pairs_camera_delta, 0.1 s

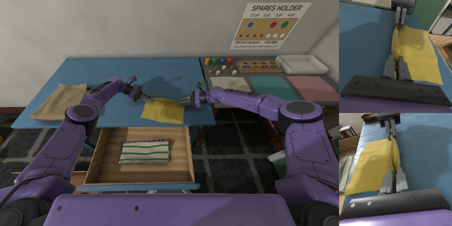R 70 -64 750, -88 16 44, 14 -81 57, 11. L -119 -87 766, 88 36 29, -14 81 -57, 12. Base. Head 0 55. Camera 1400, 0 -57 -82

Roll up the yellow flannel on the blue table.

R: position x=+0 y=-1 z=+1 rotation rx=+0.0 ry=+0.4 rz=-0.3 grip=-3 | L: position x=+0 y=+0 z=+1 rotation rx=+0.0 ry=-0.4 rz=+0.3 grip=-3 | base forward=+0 left=+0 turn_left=+0.0
